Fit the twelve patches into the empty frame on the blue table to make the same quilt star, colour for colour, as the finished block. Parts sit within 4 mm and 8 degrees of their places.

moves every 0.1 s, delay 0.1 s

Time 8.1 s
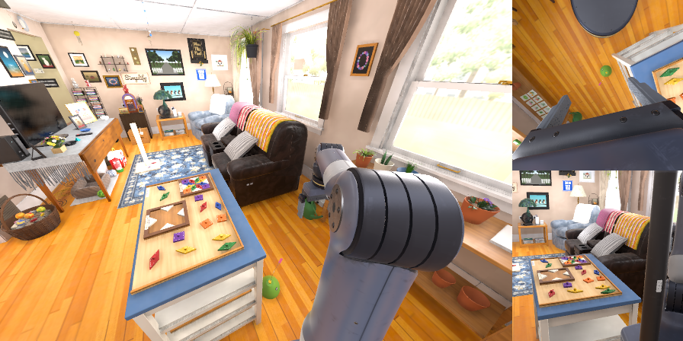C532 R553615363500600501403500476110e534537282 E486530

hold
E510509
E535532
E569563
E598590
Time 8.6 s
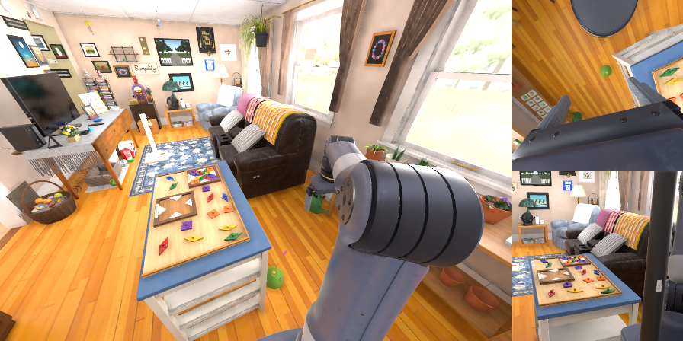C536 R564613359500600501401500484110e538536280 E491535

E614604
E611602
E590582
E555551
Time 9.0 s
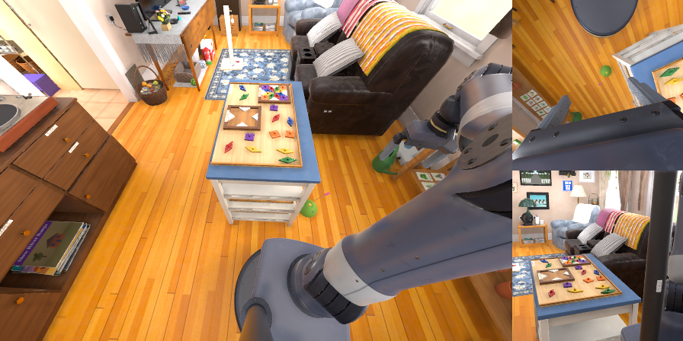C560 R616604322500600501404500529110e559526261 E517559

hold
hold
hold
hold
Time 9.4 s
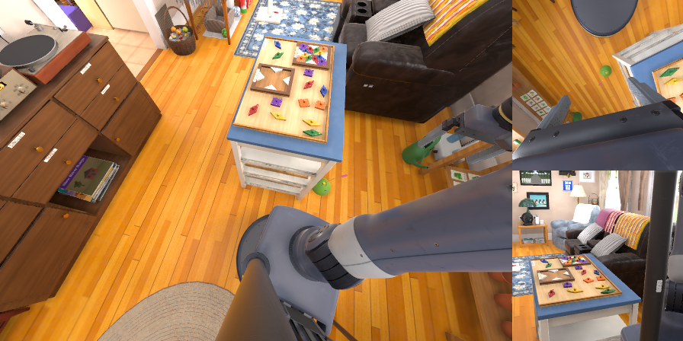C567 R628601307500600501409500541110e562523255 E525566

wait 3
B499504499
B499510498
B498517496
B497523494
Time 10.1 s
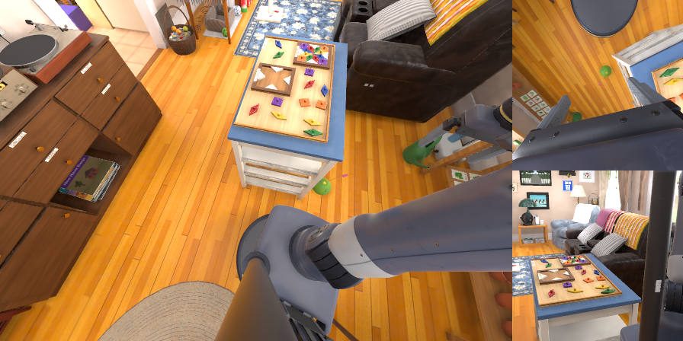C567 R627601307500600501409500541110e562523255 E525566

B496530493
B495536492
B494541490
B494546488
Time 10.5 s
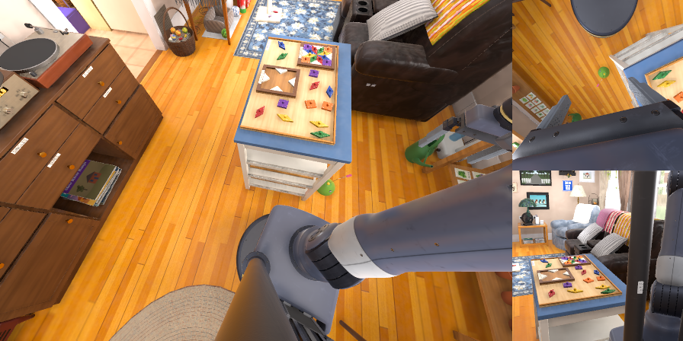C567 R628601307500600501409500541110e562523255 E525566

B493551488
B493556487
B492559486
B492563484
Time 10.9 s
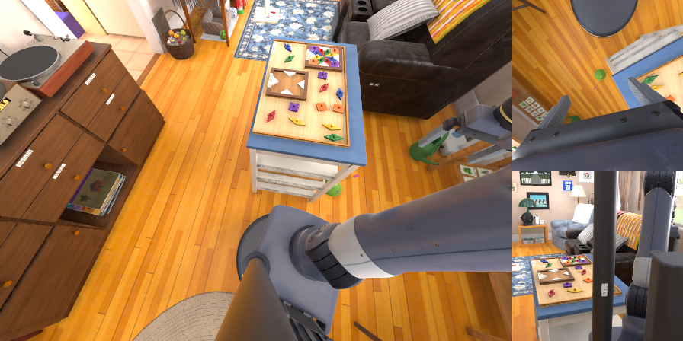C567 R628601307500600501409500541110e562523255 E525566

B491566484
B491569483
B491571483
R500500500 B491573482
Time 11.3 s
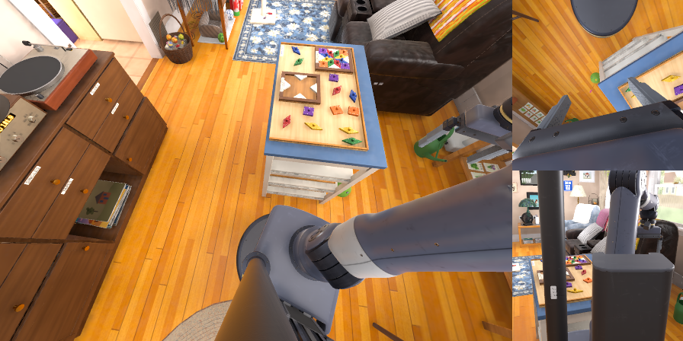C567 R628601307500600501409500541110e562523255 E525566

B491572483
B491573482
B491573483
B491572483
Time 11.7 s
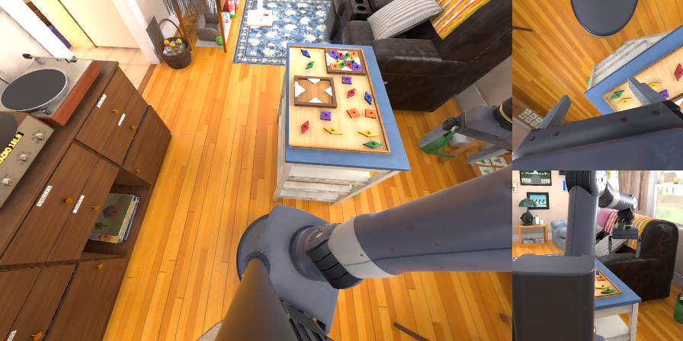C567 R628601307500600501409500541110e563523255 E525566

B491568483
B491565484
B492563485
B493560486
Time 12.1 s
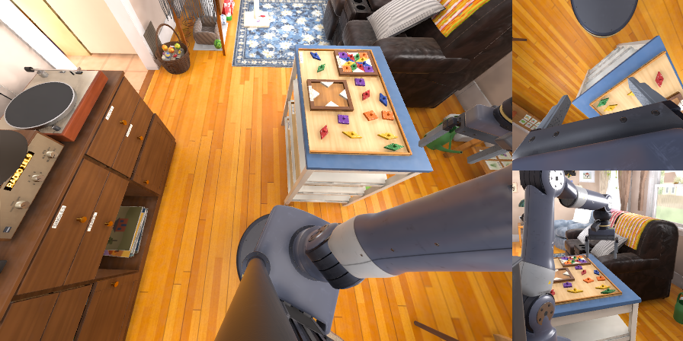C567 R628601307500600501409500541110e562523255 E525566

B493556486
B493551487
B494545489
B494541490
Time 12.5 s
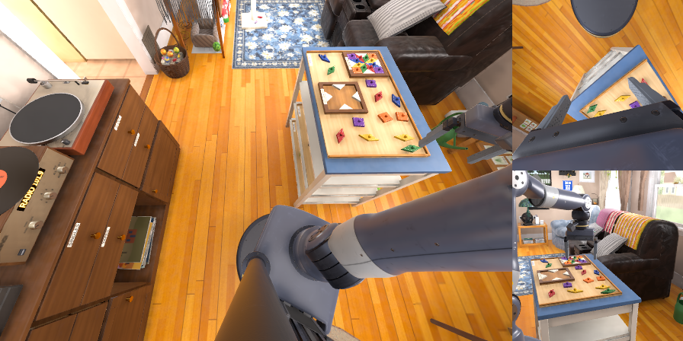C568 R628601307500600501409500541110e563523255 E525566

B495536491
B496530493
B497523495
B498517496
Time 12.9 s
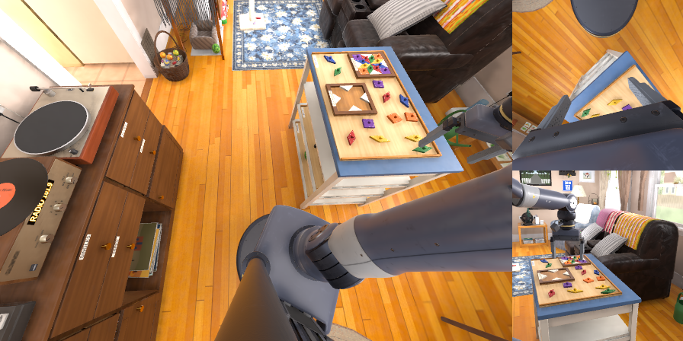C568 R628601307500600501409500541110e563523255 E525566

B498510497
hold
hold
hold
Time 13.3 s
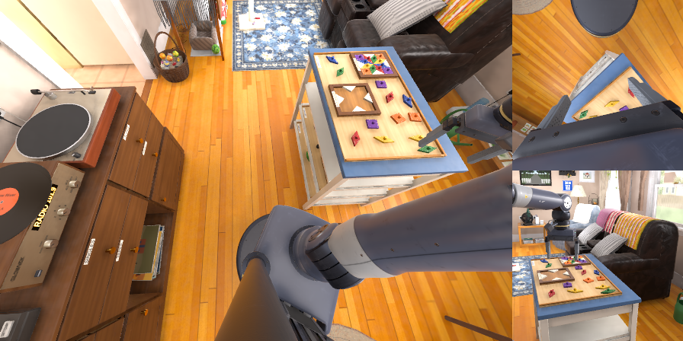C568 R628601307500600501409500541110e563523255 E525566

hold
hold
B501502499
B503506495
B505511489
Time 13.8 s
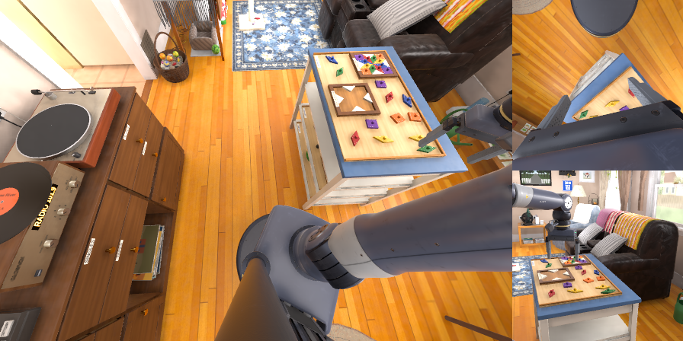C567 R628601307500600501409500541110e562523255 E525566

B508517484
B511523479
B513528474
B516533469
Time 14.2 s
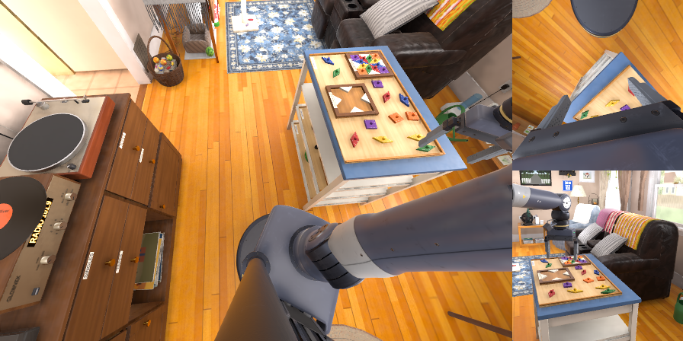C567 R628601307500600501409500541110e562523256 E525566

B519538464
B521543460
B523546457
B525549453
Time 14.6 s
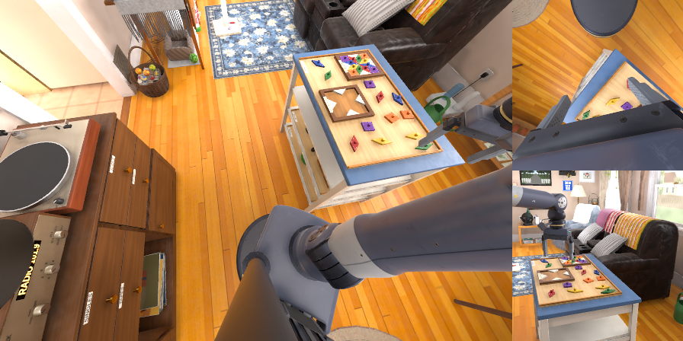C567 R628601307500600501409500541110e562523255 E525566

B527553449
B529557446
B531560444
B532562441
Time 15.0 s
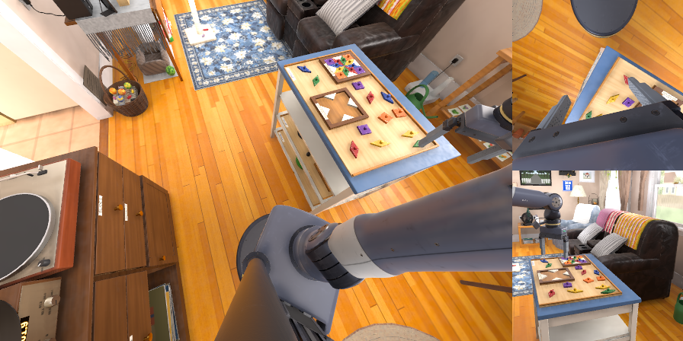C567 R628601307500600501409500541110e562523255 E525566

B532562441
B533563440
B534564439
B535566437
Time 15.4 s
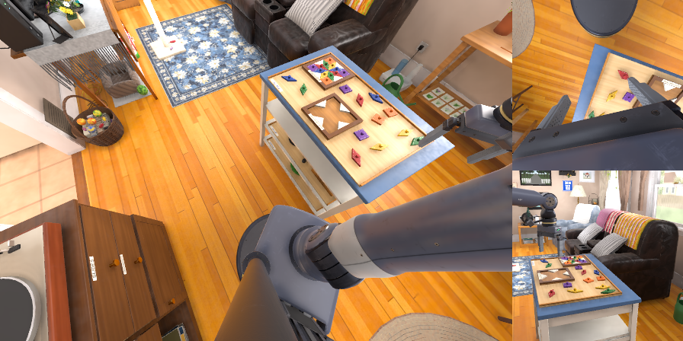C567 R628601307500600501409500541110e563523255 E525566

B534566437
B534566437
B533563441
B532561441
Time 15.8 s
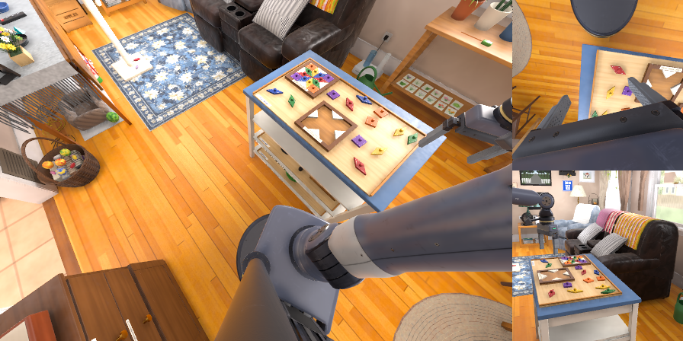C568 R628601307500600501409500541110e563523255 E525566

B530558444
B529557445
B528555449
B526551452
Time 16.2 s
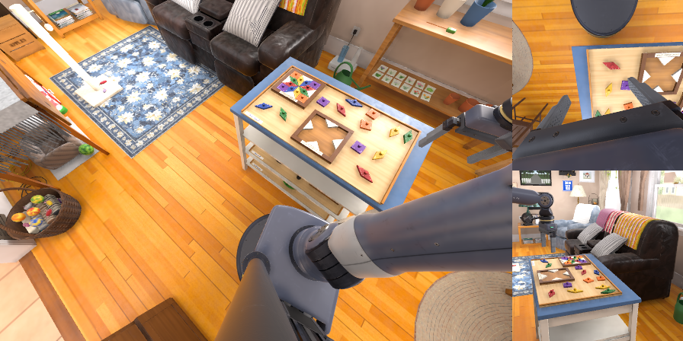C567 R628601307500600501409500541110e563523255 E525566

B524547455
B522543459
B519539464
B516534468
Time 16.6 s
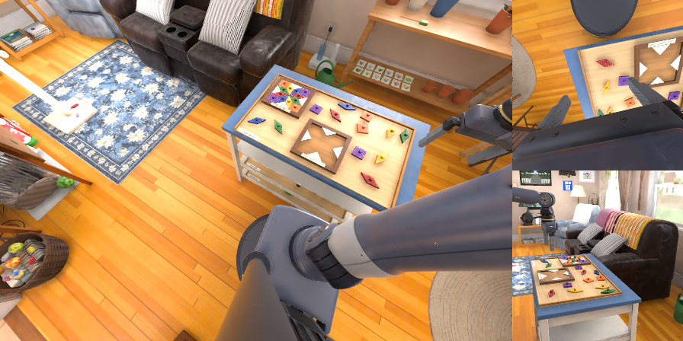C568 R628601307500600501409500541110e563523255 E525566

B514529472
B512524477
B509519483
B506513488
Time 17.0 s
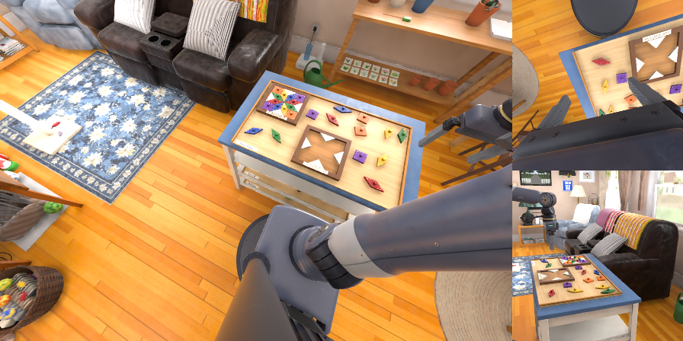C568 R628601307500600500409500541110e563523255 E525566

B503507494
hold
hold
hold
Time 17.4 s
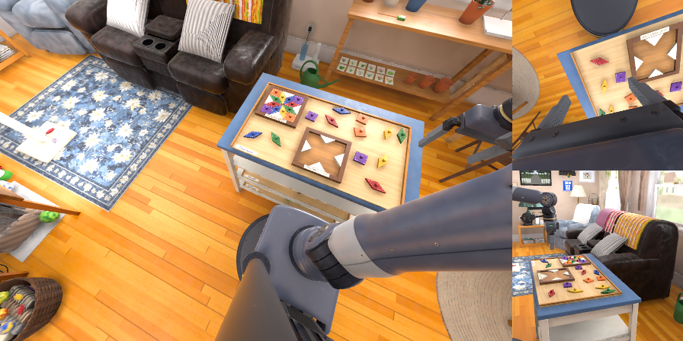C568 R628601307500600500409500541110e563523255 E525566

hold
R499506503500500500460
R497514507500500500460
R495526515500500500460
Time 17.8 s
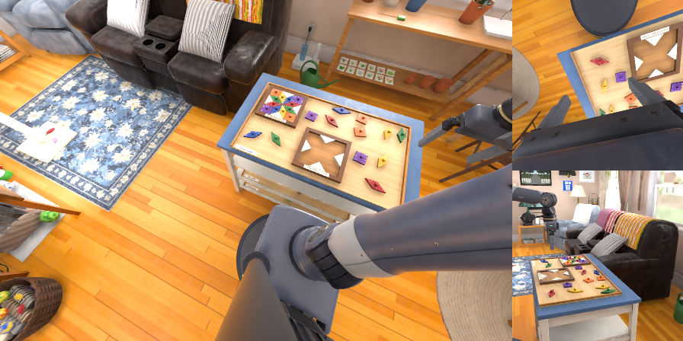C567 R628602308500600501409500541109e563523256 E525566

R493537522500500500460
R491547526500500500460
R491551529500500500460
R490552530500500500460
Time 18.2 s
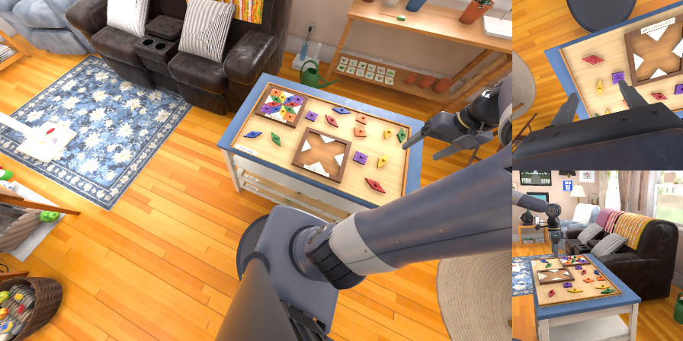C567 R625618316500600500409500541072e568526262 E525566

R490552529501500500467
R490552529
R491550529
R492543525
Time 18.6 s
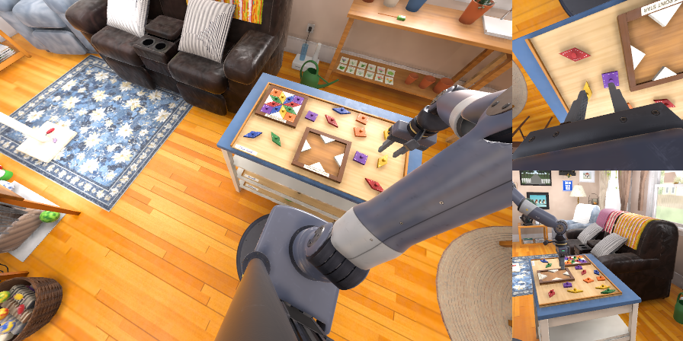C568 R620641329500600500409500542036e575533277 E525566

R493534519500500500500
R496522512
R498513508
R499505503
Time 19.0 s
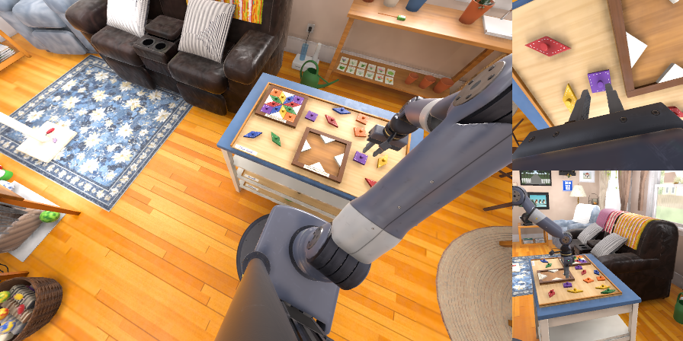C568 R617657338500600499409500542030e580540288 E525566

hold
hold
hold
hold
